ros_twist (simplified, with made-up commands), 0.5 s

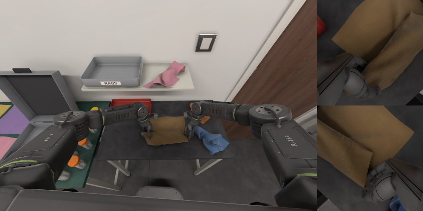R 438 -157 33, -82 6 -57, 57 17 -80, 21, tips 12 23 104, 18 57 105, 3 56 105, -10 56 102, -23 58 92. L 424 71 34, -76 -18 -63, -65 7 76, 29, tips 13 -19 104, 17 -60 105, 3 -61 105, -10 -60 103, -23 -63 92. Base. Camera 131 4 707, 63 4 -78, 6 -100 0

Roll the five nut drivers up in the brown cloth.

right_twist: {linear: {x: 0.003, y: -0.034, z: 0.000}, angular: {x: 0.00, y: 0.00, z: 0.00}}
right_gripper: {position: 0.021}
right_thumb: {thumb_x: 0.000, thumb_y: 0.000, thumb_z: 0.000}
right_index: {index_x: 0.000, index_y: 0.000, index_z: 0.000}
right_middle: {middle_x: 0.000, middle_y: 0.000, middle_z: 0.000}
right_ring: {ring_x: 0.000, ring_y: 0.000, ring_z: 0.000}
right_little: {little_x: 0.000, little_y: 0.000, little_z: 0.000}
left_twist: {linear: {x: -0.003, y: 0.043, z: 0.000}, angular: {x: 0.00, y: 0.00, z: 0.00}}
left_gripper: {position: 0.029}
left_thumb: {thumb_x: 0.001, thumb_y: 0.002, thumb_z: 0.001}
left_index: {index_x: 0.000, index_y: 0.000, index_z: 0.000}
left_middle: {middle_x: 0.000, middle_y: 0.000, middle_z: 0.000}
left_ring: {ring_x: 0.000, ring_y: 0.000, ring_z: 0.000}
left_little: {little_x: 0.000, little_y: 0.000, little_z: 0.000}
cmd_vel: {linear: {x: 0.000, y: 0.000}, angular: {z: 0.000}}
